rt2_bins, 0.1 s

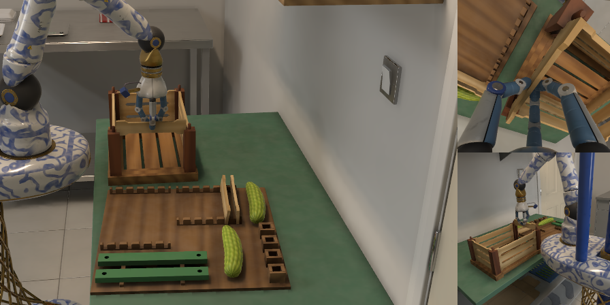R 413 43 182, -2 -1 -100, -1 100 -1, 2, tips 0 -13 145, 5 5 142, -5 5 142. Base. Camera 345 -1760 956, 15 89 -43, 99 -15 2

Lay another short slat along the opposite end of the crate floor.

0 128 128 125 128 128 128 231 128 128 128 128 128 128 128 128 128 128 128 128
